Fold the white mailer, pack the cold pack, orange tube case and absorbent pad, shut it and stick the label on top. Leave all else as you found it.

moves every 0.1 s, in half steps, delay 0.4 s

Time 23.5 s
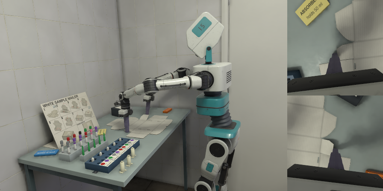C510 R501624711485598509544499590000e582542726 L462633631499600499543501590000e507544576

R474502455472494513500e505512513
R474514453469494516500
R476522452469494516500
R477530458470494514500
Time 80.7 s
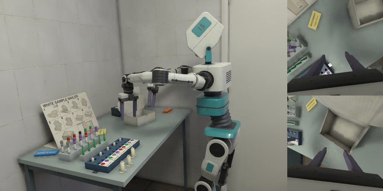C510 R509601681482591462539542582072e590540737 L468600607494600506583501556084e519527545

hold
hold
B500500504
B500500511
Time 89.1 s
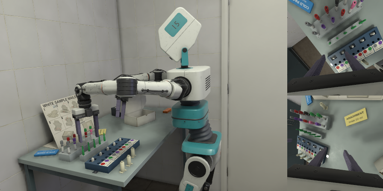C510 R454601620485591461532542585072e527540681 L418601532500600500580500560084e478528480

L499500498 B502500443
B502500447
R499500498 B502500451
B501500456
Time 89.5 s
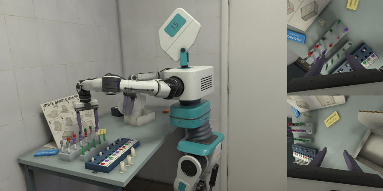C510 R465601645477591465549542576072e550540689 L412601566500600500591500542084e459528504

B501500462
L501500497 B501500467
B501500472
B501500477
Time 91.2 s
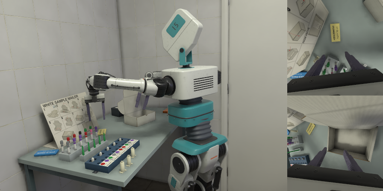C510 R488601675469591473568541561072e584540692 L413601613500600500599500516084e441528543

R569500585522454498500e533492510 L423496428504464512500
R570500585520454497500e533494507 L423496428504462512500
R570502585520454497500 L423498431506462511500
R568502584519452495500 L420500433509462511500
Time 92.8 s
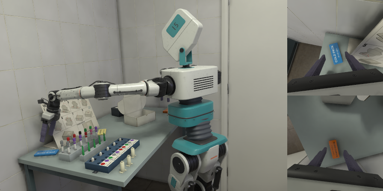C510 R546607748501600506432496573072e605538698 L348609560463593507509496600084e443538530

R501506504500492497500 L500502500500498500500
R501504502
R500502500500500500500 L500500500
hold
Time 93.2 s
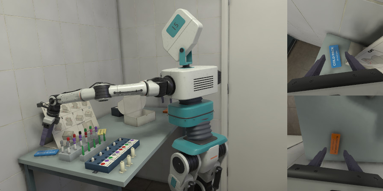C510 R550613753506599512415500552072e604540698 L346612561459591510500489599084e443540529

hold
L497530502500500500491
L493558508
R500500500 L495570507
L498566504
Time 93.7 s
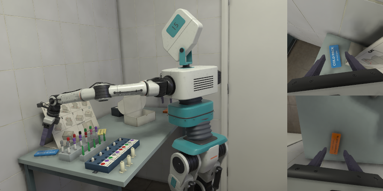C510 R550614753507599512413500550072e604541698 L346612561459591509499490599084e443540529

L500548500
L500530500
L500516500
L500508500
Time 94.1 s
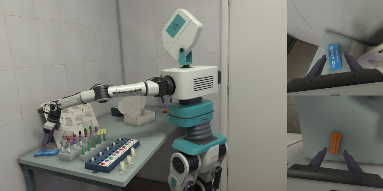C510 R550614753507599512413500550072e604541698 L345623562459591509499490599075e442543534

hold
hold
L500502500500500500478
hold
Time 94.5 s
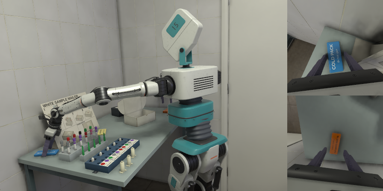C510 R550614753507599512413500550072e604541698 L345631562459591509499489599075e441546536

hold
hold
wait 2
L500498500
L500490500500500500493
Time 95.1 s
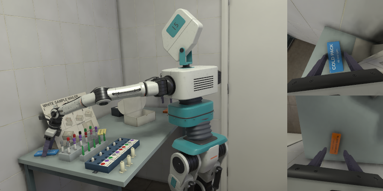C510 R550614753507599512414500550072e604541698 L345631562459591509499490599075e441546537

L500478500e499486493
L500454500500500500504e502476486
L500436500e505476483
L500442500
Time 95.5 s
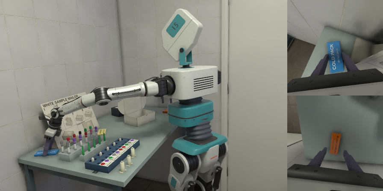C510 R550614753507599512413500550072e604541698 L345631562459591509499490599058e441546537

L500460500
L500476500
L500486500
hold
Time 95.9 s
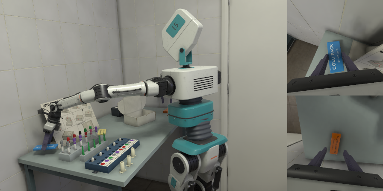C510 R550613753507599512413500550072e604541698 L345620562459591509499490599058e442542534

hold
hold
L538470503484516492500
L579440507466530486500
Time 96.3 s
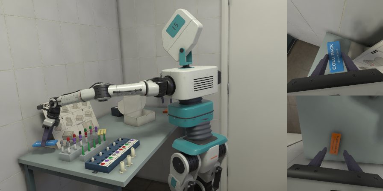C510 R550614753507599512413500550072e604541698 L345616562459591509499490599058e442540532

L596436516466534486500
L603452528473534485500
L605466540480532485500
L604472548486532486500
L603476554489532486500
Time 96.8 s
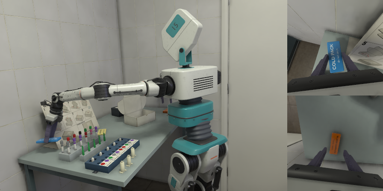C510 R550614753507599512413500550072e604541698 L353609563465594502510502599058e444538528

L604480558490532487500
L603484564493532488500
L600486566495532487500e497482515
L598490570497532487500e491476525
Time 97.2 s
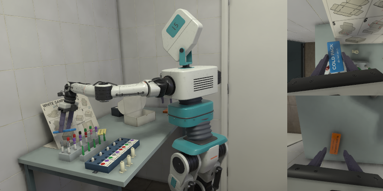C510 R550614753507599512414500550072e604541698 L375601572473596495535515592058e446539522

L595490573499532488500
L595494573499534488500
L595494576500534490500
L592496578503534490500
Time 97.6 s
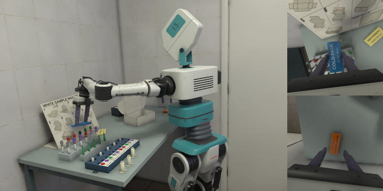C510 R550614753507599512414500550072e604541698 L397597585480598495558516580058e446537523

L589498580503532490500e490472551
L588498583504532489500e491468560
L587500585505534491500e494472563
L585502583507536492500e496478566
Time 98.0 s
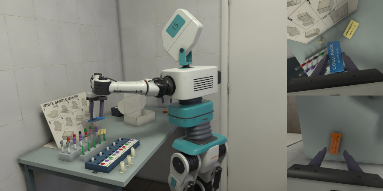C510 R550614753507599512413500550072e604541698 L415595600486599497575513565058e443533530

L584502584507536492500e499482570
L582504585508536491500e501486573
L579506588509536493500e505488575
L578508589511538494500e508494575
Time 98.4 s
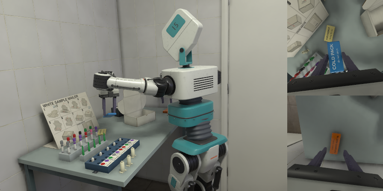C510 R550614753507599512413500550072e604541698 L437595620493600503591505542058e441526543

L579508591512540493500e512502580
L576510593512542493500e514506576
L574514592515544493500e517512573
L573516593518546494500e519520569
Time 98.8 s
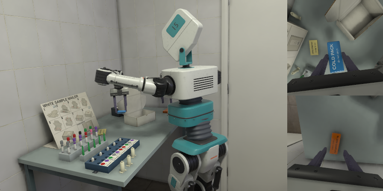C510 R550613753507599512413500550072e604541698 L455596640500600509599498515058e441522560

L570520595521550494500e520528568
L563526590523556494500e519538559
L553534580526558495500e513548543
L531554559523550494500e508560529
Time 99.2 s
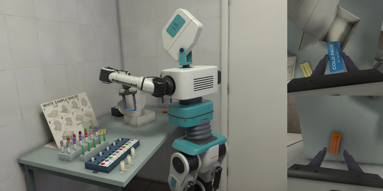C510 R550614753507599512413500550072e604541698 L473599660509598516598493482058e445524578

L512576539519536495500e504564518
L500598520512518499500e503558510
L495604507e505554506
L494576499501500502500e504536505
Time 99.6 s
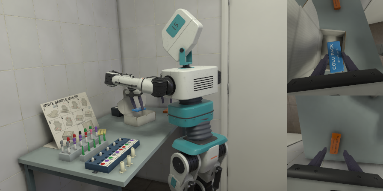C510 R550614753507599512413500550072e604541698 L487605680523594525582496443058e449532592

L496538498
L497516500
L497508500500500500510
L497508500500500500509
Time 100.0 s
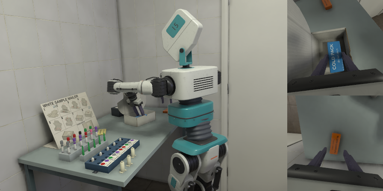C510 R550614753507599512413500550072e604541698 L489625685529591528571500429058e450545595

hold
hold
hold
hold
